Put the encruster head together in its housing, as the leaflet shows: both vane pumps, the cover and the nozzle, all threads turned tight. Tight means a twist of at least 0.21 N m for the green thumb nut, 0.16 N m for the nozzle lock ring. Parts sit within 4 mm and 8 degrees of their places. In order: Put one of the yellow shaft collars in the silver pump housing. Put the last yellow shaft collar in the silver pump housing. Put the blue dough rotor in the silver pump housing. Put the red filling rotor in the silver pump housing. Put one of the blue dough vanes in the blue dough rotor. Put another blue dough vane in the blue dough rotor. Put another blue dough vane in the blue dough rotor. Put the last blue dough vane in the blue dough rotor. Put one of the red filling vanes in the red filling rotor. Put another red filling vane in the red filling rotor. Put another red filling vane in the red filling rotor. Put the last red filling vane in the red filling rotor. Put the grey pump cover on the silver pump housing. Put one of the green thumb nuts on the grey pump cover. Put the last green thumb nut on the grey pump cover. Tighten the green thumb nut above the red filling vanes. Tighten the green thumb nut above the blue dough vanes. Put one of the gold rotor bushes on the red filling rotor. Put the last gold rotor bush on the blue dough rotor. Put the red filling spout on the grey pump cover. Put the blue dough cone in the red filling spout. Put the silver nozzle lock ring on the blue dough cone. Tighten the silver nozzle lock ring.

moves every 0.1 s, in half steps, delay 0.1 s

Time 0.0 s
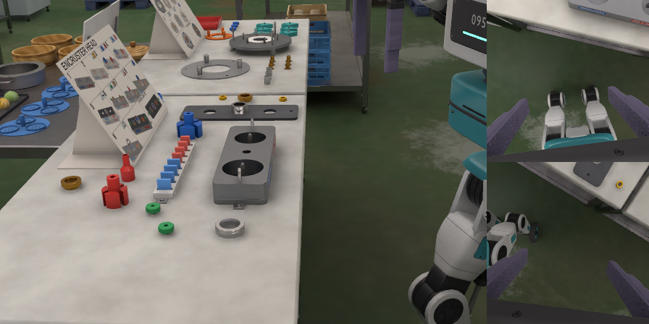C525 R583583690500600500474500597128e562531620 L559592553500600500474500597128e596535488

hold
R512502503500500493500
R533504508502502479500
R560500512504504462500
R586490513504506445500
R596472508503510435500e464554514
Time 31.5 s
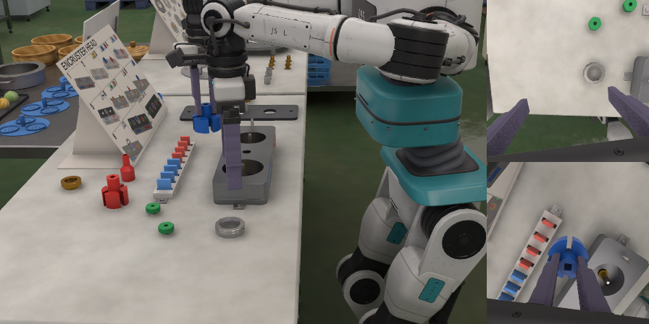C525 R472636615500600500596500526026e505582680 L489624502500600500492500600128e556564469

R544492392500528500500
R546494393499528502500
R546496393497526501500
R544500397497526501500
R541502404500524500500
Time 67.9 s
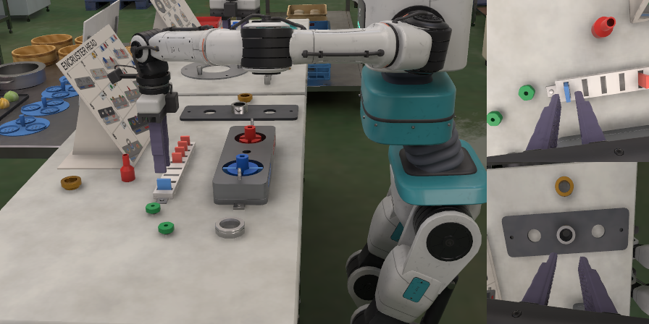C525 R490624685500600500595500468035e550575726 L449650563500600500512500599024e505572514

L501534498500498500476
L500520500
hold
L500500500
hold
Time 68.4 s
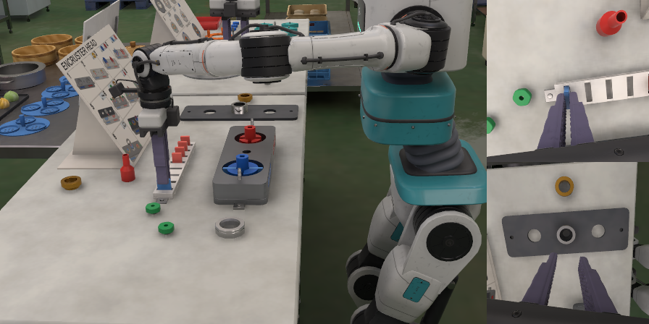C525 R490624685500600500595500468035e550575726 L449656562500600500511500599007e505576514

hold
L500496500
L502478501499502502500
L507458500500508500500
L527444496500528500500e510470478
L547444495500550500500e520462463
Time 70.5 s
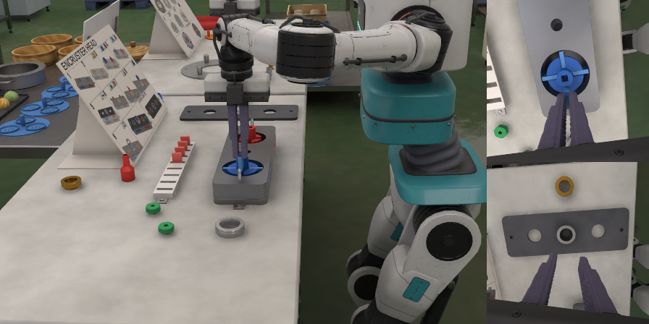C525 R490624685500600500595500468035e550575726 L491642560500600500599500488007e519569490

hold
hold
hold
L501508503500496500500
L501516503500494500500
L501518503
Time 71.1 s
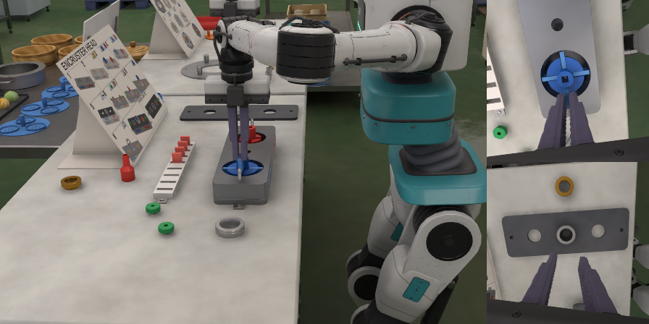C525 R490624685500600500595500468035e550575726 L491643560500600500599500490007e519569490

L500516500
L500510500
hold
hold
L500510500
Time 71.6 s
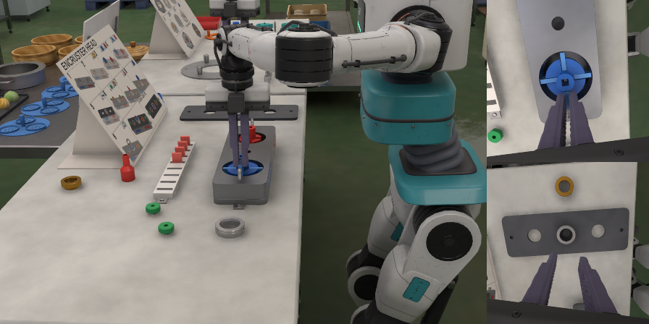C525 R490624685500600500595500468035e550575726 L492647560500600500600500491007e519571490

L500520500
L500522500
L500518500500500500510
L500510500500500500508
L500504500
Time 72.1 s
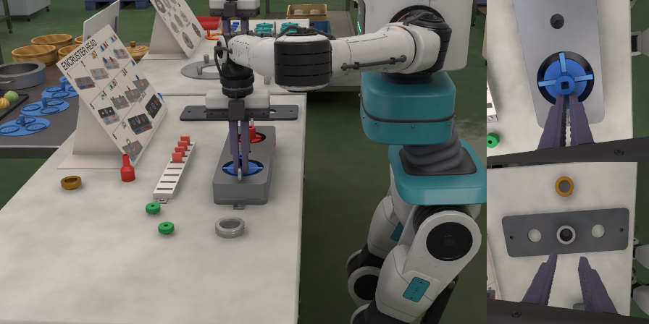C525 R490624685500600500595500468035e550575726 L492651560500600500600500491007e518573491

hold
hold
hold
L500496500
L500480500
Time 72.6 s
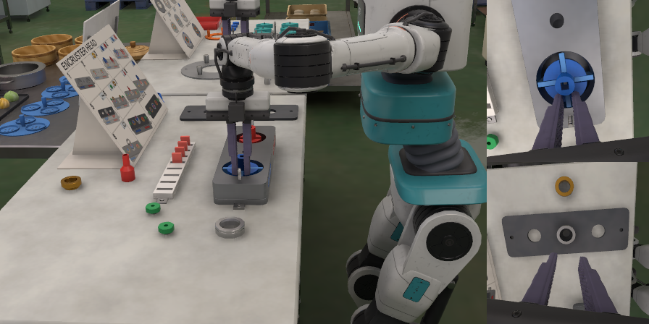C525 R490624685500600500595500468035e550575726 L492651560500600500600500491015e518573491

L498462503500498500509
L488454514498484499500
L474456528500468500500
L459472542500452500500e471478546
L448488552500438500500e464482560
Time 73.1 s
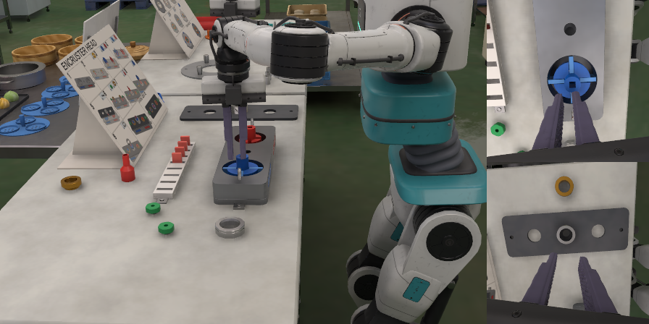C525 R490624685500600500595500468035e550575726 L489642563500600500600500503021e516569494

L443498558500434500500e463492565
L443504558500434500500e465498568
L443508558500432500500e470498569
L443508558502432501500
L443510558501432503500
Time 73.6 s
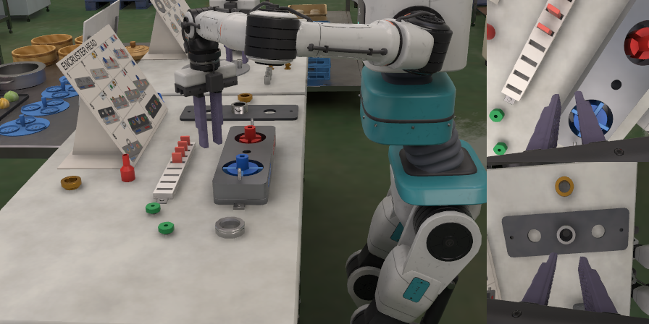C525 R490624685500600500595500468035e550575726 L473641578501600499579500561024e507567512

L443512558501432503500
L443514558502434501500
L447516556502438501500
L458516544501450503500
L470514530501464503500
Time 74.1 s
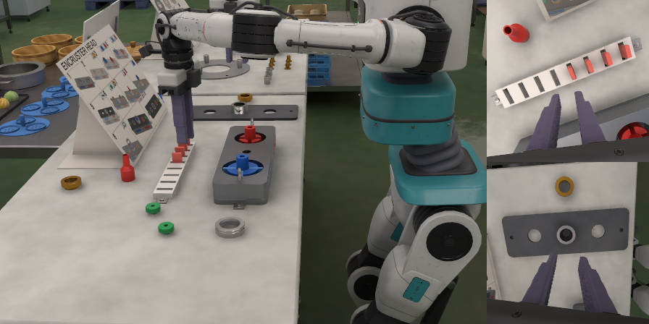C525 R490624685500600500595500468035e550575726 L458645594501600500528500596024e501570534

L483510515501480503500
hold
L499500502
hold
hold
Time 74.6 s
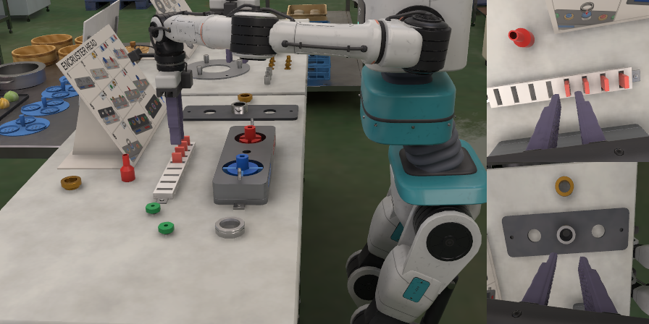C525 R490624685500600500595500468035e550575726 L454647598500600500511500599024e501572540

L498520499e500504500
L498540499e499514502
L500544500e499520502
L500534500500500500476e499518502
L498518499e499510502
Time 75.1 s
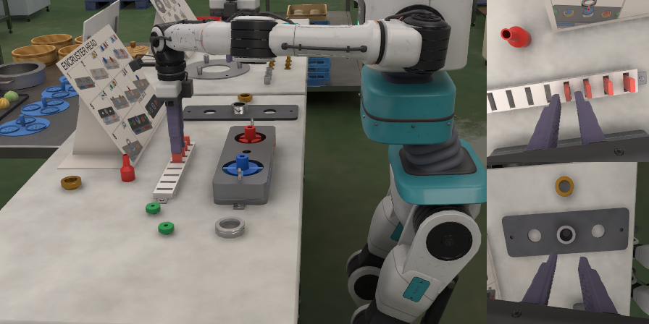C525 R490624685500600500595500468035e550575726 L454653598500600500511500599024e500575540

L498506499e500504500
hold
L500500500
hold
L500496500
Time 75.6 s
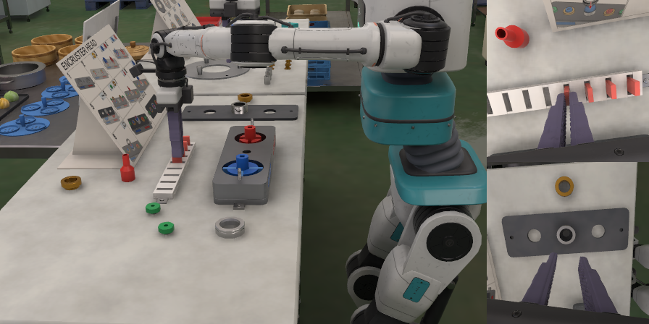C525 R490624685500600500595500468035e550575726 L454656598500600500511500599007e500576541

L502480501
L509460501
L530444506
L557436512e505452479
L584442519e508450474
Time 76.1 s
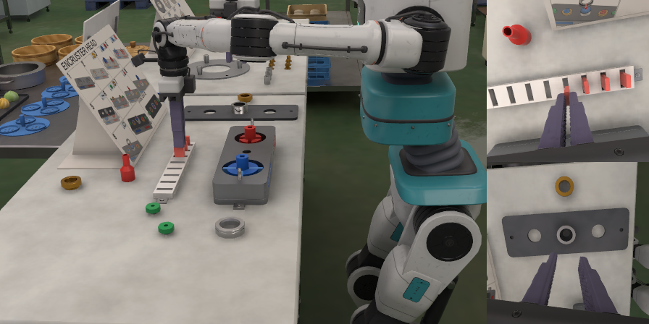C525 R490624685500600500595500468035e550575726 L457648599499600500511500599007e501572538

L602452524e509458477
L613462526e508466484
L617470527e508470491
L617480527e506476502
L616490526e505480511
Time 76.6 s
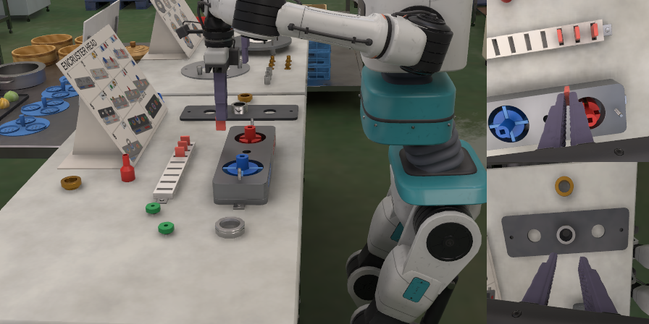C525 R490624685500600500595500468035e550575726 L484635605499600500511500599007e503560533

L596510522e502492516
L566528516e497504515
L532536510e495514511
L508536503e495516507
L497526501501500498500
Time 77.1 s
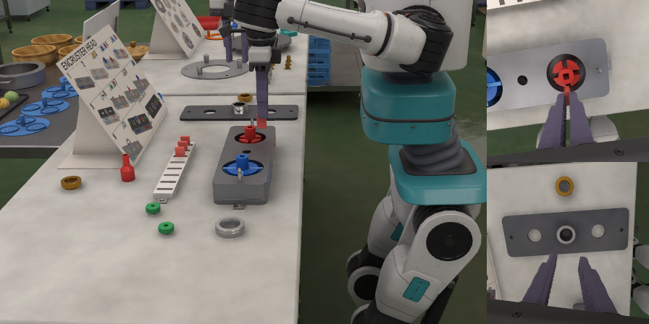C525 R490624685500600500595500468035e550575726 L505639610499600500511500599007e503559536

L497512501
hold
hold
L500500500
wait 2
L496508502
L493516503500498500500
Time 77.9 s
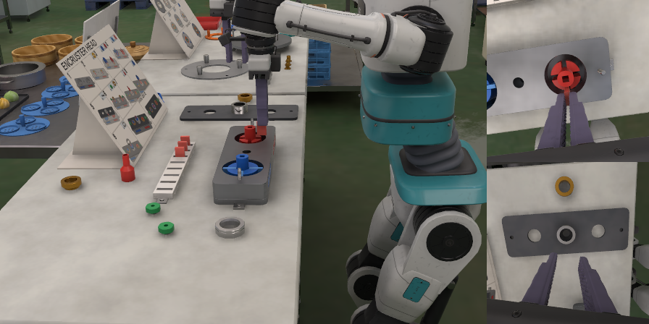C525 R490624685500600500595500468035e550575726 L505643610500600500511500599007e503561536

L496520502
L500518500
L500510500
hold
hold
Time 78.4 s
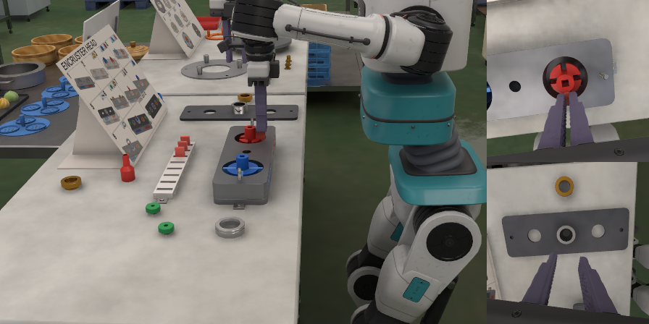C525 R490624685500600500595500468035e550575726 L504647611500600500510500599007e502563537

hold
L500510500
L500520500
L500522500
L500518500500500500510
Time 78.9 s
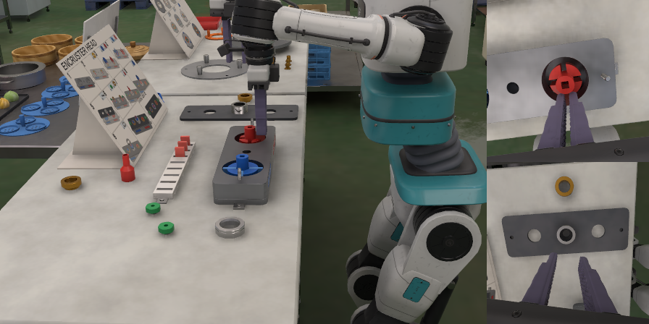C525 R490624685500600500595500468035e550575726 L504649611500600500510500599007e502564537

L502510501500500500508
hold
L500500500
L500496500
L500480500
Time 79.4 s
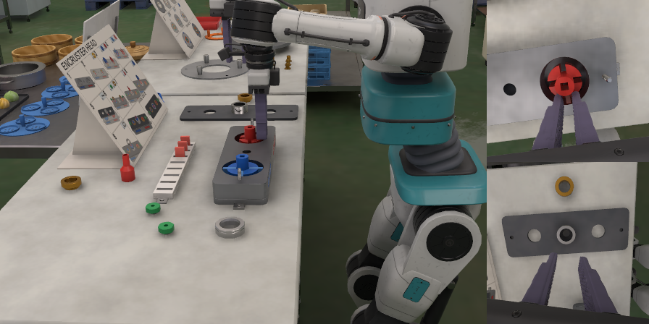C525 R490624685500600500595500468035e550575726 L504651611500600500510500599015e502566538

L496460499500500500509
L477452499
L452458496
L417476494e502494494
L389494492e498506506
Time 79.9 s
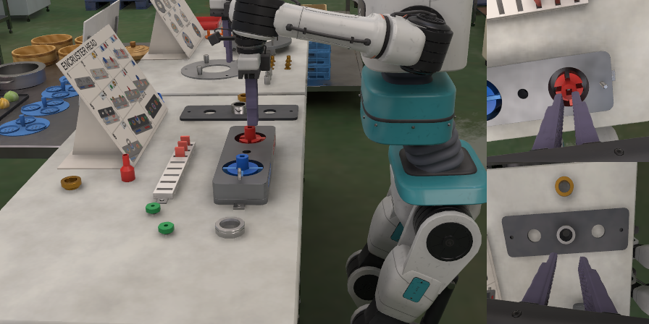C525 R490624685500600500595500468035e550575726 L497641610500600500510500599021e502562536

L377506492
L376512493
L381518494
L388520494
L414520495
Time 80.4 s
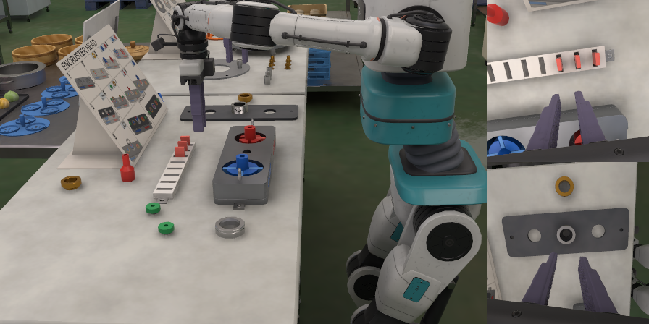C525 R490624685500600500595500468035e550575726 L464644608501600500510500600024e501568542

L443518498
L470512501
L487504501
hold
hold
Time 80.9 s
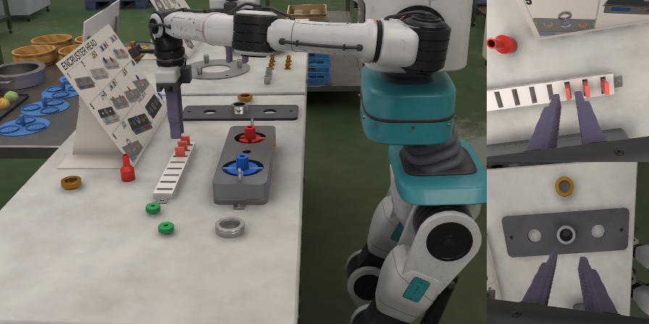C525 R490624685500600500595500468035e550575726 L453647607501600500510500599024e501574550

hold
L500522500e500504500
L499542502500502500500e501516503
L501544503e501522503
L499534502500500500476e502516501
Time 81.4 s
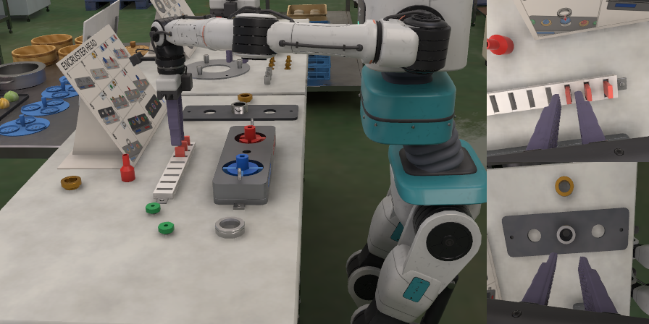C525 R490624685500600500595500468035e550575726 L453652607500600500511500599024e501575551

L500520500
hold
hold
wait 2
L498496499
L500480500
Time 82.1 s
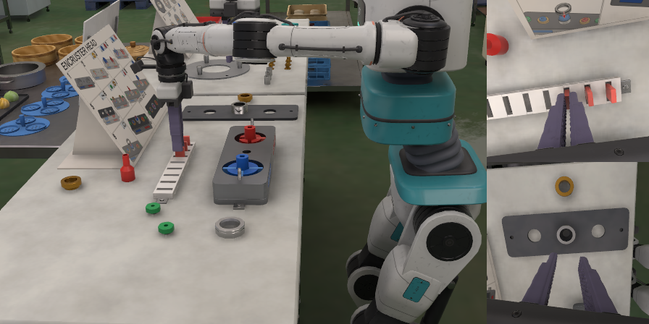C525 R490624685500600500595500468035e550575726 L453656607500600500511500599007e501577551

L504462501
L523446501
L545440504
L571442510e503452463
L596452512e505452465
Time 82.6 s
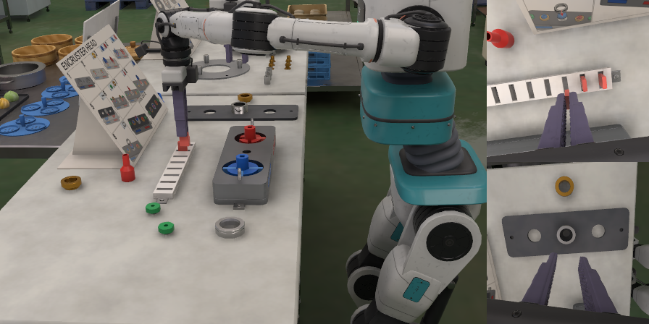C525 R490624685500600500595500468035e550575726 L458645608499600500511500599007e501571547

L609464514
L609476514
L590494510
L565512508
L537526506
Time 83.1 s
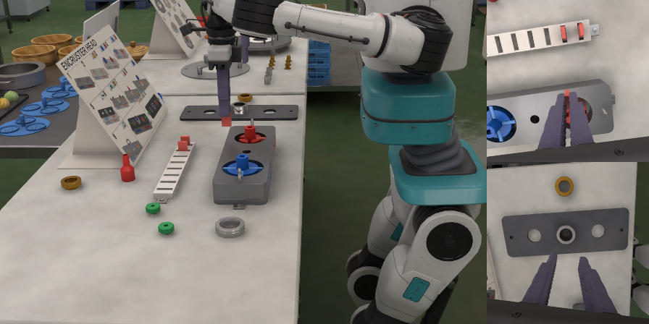C525 R490624685500600500595500468035e550575726 L484637611499600500511500599007e503562539

L515532503e499506502
L503524499e499504502
L500510500
L500504500
hold
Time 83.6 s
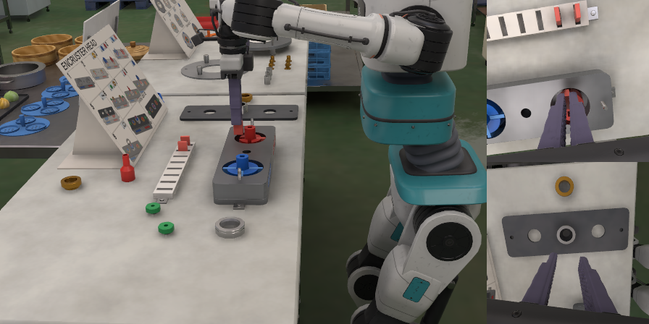C525 R490624685500600500595500468035e550575726 L489642612500600500511500599007e502563539

hold
hold
L503508499
L506516499
L504518501
L502516501
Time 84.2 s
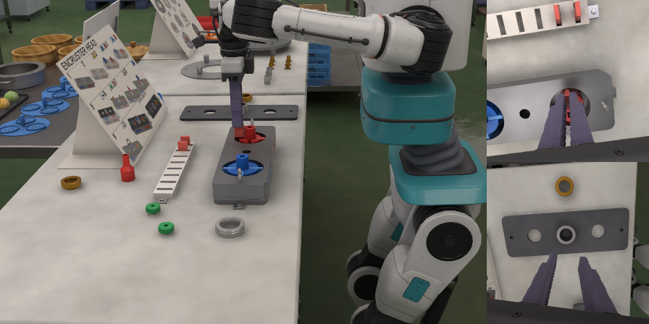C525 R490624685500600500595500468035e550575726 L490644612500600500511500599007e502564539

L500510500
hold
hold
L500510500
L500520500
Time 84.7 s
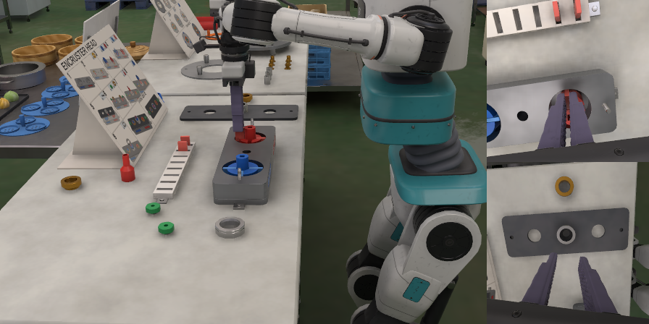C525 R490624685500600500595500468035e550575726 L490647612500600500511500599007e502565539

L500522500
L500518500500500500510
L500510500502500501508
hold
L500500500500500500500
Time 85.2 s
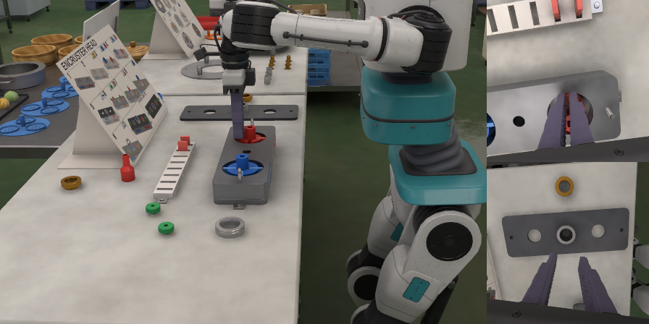C525 R490624685500600500595500468035e550575726 L490651612500600500511500599007e501568539

hold
hold
L500498500
L500480500
L499458497
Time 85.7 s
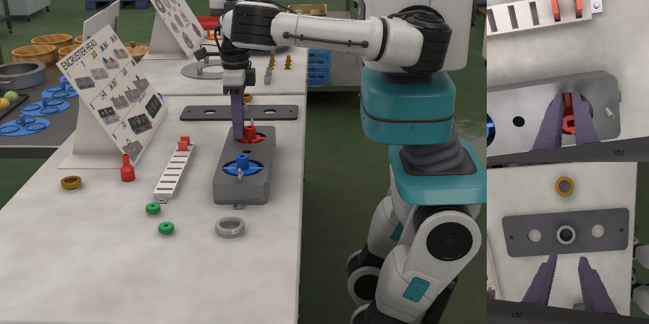C525 R490624685500600500595500468035e550575726 L490651612500600500511500599015e501568539

L497442486
R499500497500498500489 L494438469e509464470
R491504482500488500500 L486444435e513466439
R482508463500472500500 L482452403e519476409
R467514439500454500500 L480462384e525486399
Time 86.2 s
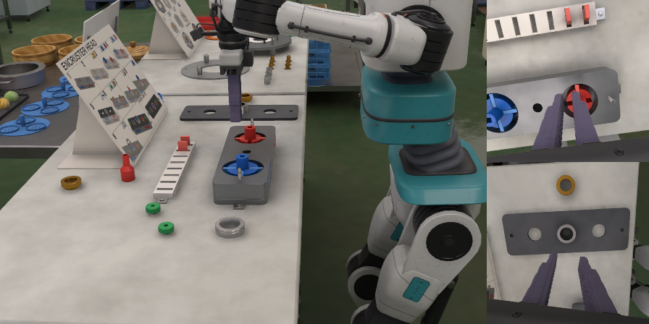C525 R489624684500600500596500472035e549575725 L488637604500600500511500599015e503560531

R456520419500440500500 L479470382e531494398
R453524410500434500500 L479478379e538500402
R451524409500432500500 L477482378
R449524407499430502500 L477484378
R450524406499430502500 L477484378
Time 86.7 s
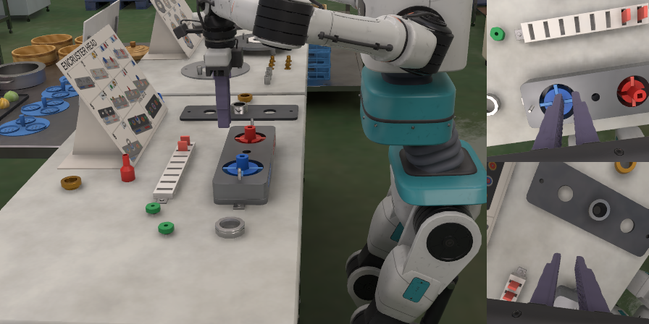C525 R478629662501600500596499527024e532577711 L483629572500600501511499599015e513559503

R450526406501430503500 L477488378e550512430
R449528407501430503500 L479490379e552508438
R449530407499430502500 L479490379
R449530407499430502500 L479490379497500501500
R451534409499432502500 L477492381
